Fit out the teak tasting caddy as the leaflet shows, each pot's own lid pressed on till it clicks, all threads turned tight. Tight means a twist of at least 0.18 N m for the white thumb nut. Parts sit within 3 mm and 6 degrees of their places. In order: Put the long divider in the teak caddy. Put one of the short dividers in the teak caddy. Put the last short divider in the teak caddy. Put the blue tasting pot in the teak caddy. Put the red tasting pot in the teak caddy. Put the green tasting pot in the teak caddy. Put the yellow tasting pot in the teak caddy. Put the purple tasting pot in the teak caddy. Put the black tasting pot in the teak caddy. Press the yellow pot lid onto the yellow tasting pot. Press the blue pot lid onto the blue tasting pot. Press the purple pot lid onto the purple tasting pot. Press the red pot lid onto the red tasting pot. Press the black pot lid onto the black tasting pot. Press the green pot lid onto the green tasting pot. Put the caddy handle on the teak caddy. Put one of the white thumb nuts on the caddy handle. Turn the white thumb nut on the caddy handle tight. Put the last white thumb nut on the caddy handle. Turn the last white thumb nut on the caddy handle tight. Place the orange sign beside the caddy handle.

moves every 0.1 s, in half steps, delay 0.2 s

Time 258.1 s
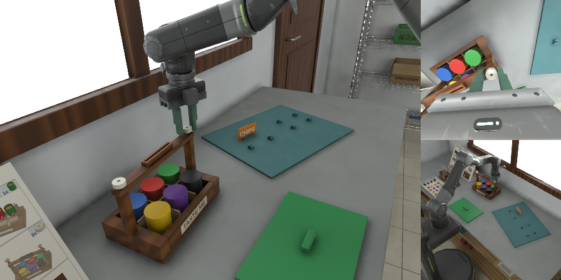C529 R478588422500600500572500569026e547491374

R503498499502616501500
R503498499500618500500
R503498499500618500500
R503498499500618500500
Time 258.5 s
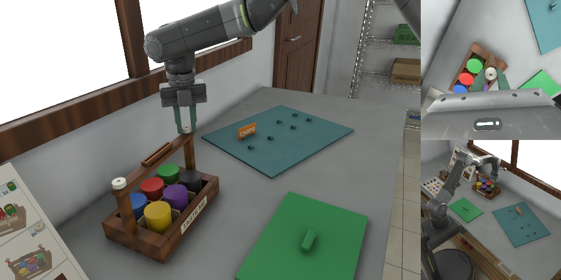C529 R478588422500600500600500509026e547490374

R503498499500618500500
R503498499500618500500
R503498499500616500500
R503498499500616500500
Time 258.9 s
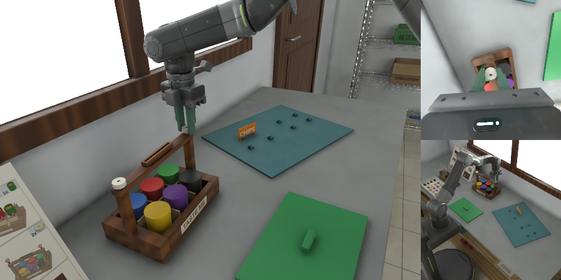C529 R478588422500600500570500429026e547491374

R503498499500618500500
R503498499500618500500
R503498499500618500500
R503498497500618500500
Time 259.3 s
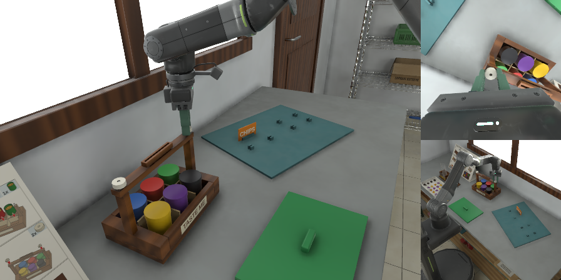C529 R477588422500600500490500400026e547491374

R503498497500616500500
R503498497500616500500
R503498497500618500500
R503498497500618500500
